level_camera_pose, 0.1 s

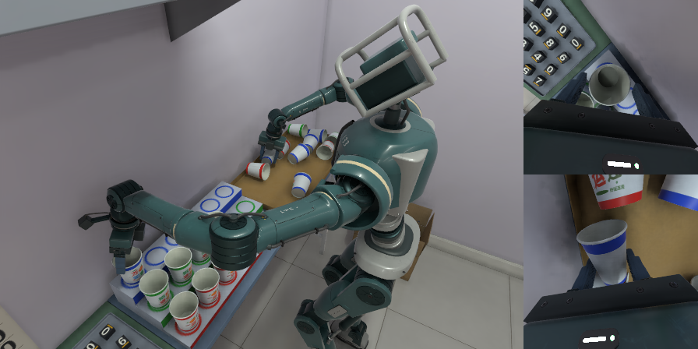R 23 799 1181, -16 98 6, 94 17 -28, 52. L -365 670 541, -25 97 -2, -11 -1 99, 82. Base. Camera 1703, 0 60 80, 100 1 0
R506700545484598506594517472052 L409667385475597498489499599082 B500500500

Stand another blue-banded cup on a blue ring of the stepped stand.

R508689541482598503597518483050 L415660391483599502484495599082
